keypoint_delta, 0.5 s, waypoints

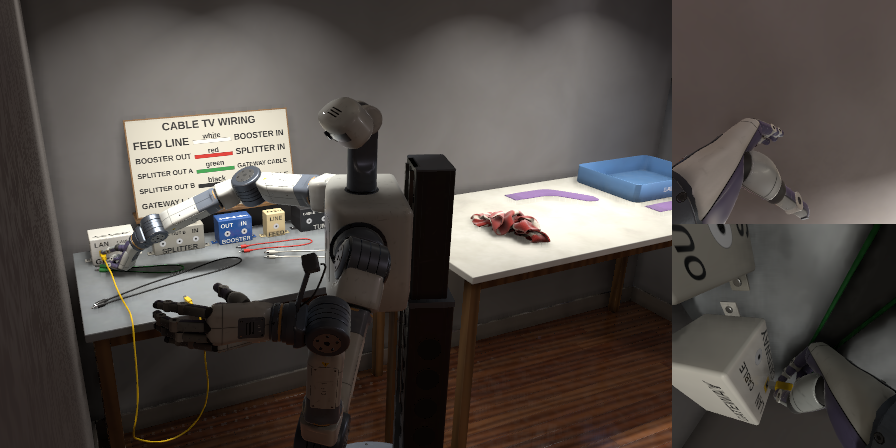R -731 807 1834, -97 5 25, 4 100 -6, 0, tips 13 37 125, 16 60 126, 7 45 67, -10 42 59, -22 41 53. L -228 463 885, -79 -1 61, 61 9 79, 96, tips 15 12 123, 21 -106 124, 4 -106 125, -13 -107 122, -28 -104 102. Base. Camera 849, 0 36 93, 100 0 0

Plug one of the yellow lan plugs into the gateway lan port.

R498500505500504500499495500t502509497i501491497m500500499r500500499l500500500 L500500500 B500500500
